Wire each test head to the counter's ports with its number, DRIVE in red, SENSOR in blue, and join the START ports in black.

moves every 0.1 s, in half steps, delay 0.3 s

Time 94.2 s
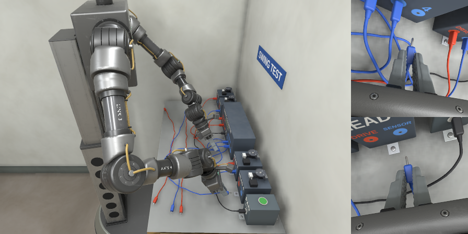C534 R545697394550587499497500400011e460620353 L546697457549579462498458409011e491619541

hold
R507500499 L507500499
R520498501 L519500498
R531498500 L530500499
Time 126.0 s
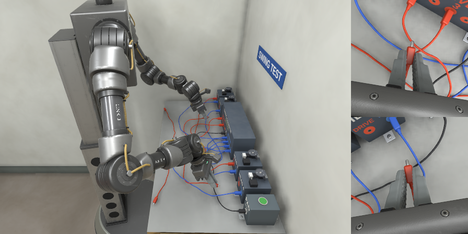C534 R535690400548587488477500403011e459619352 L538690517542590507516500401011e458638565

R548538515500482500500 L545536464500514500500
R535526506 L532526489
R515512501 L514510498498502499500
hold
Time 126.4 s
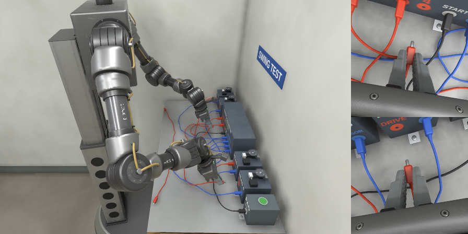C534 R543695405550587498497500400011e465621356 L545696504542591500498500400011e467636557

hold
hold
R500500500
R504500502 L504502500
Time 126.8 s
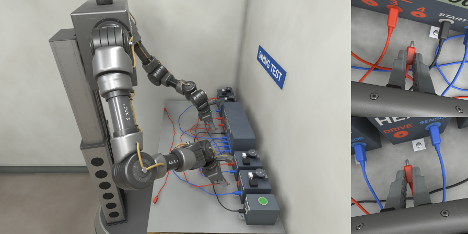C534 R545697406550587499497500400011e466622357 L547697504542591498497500400011e468635556

R515500501 L515500501
R529498501501500498500 L528498498
R538498499e528502512 L537498498
R540500500 L539500497
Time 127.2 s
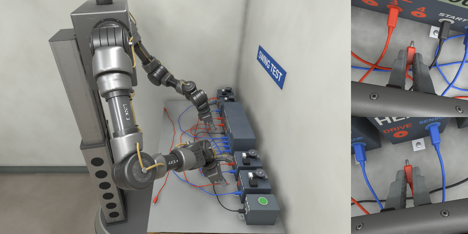C534 R546697406550587498497500400011e466622357 L548697504542591499497500400011e469635556

R534500499 L534500499
R525500499 L527500500
R516498499 L516498499
R511498501 L512498499
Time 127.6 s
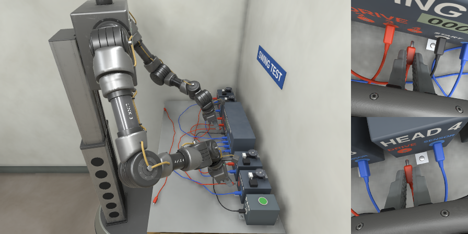C534 R553697406550587499497500400011e471623360 L555697503542591499497500400011e474632552

R511498501 L511498501
R513500500 L513500500
R512500499
hold
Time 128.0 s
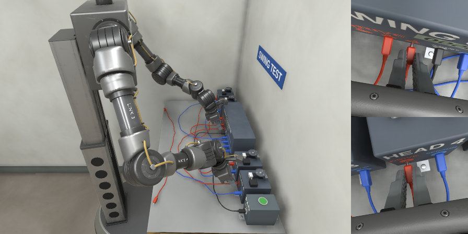C534 R556697406550587499497500400011e473623361 L558697503542591499497500400011e476631551

hold
R513500500 L513500500499500497500
R521500499500500496500 L519500498500500496500
R523500498 L523500498
R523500498 L523500498500500496500
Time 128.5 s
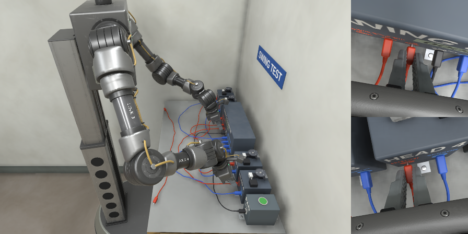C534 R556697406550587499497500400011e473623361 L558697503542591499497500400011e476631550

R525500499 L525500499
R528500498 L528500498
R530500499 L530500497
R530500497
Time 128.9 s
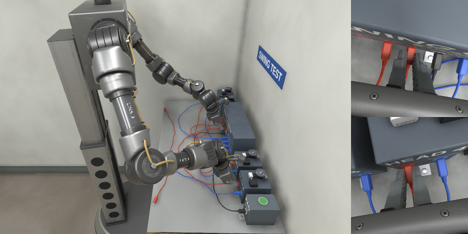C534 R557697406550586499498500400011e474624362 L559697503542591499497501400011e478630549

hold
hold
R523500498 L523500498
R513500500 L514500498499500497500
R504500500501500498500 L504500500
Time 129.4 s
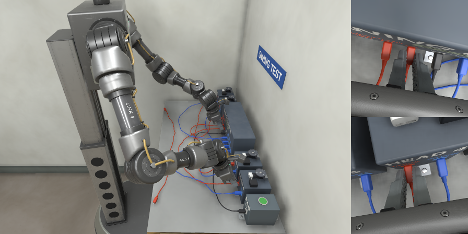C534 R557697406550587499498500400011e475624362 L559697503542591499497501400011e478629549

R498500499 L497500501498498499500
R497500501 L496500500
R497500501500500500500
hold
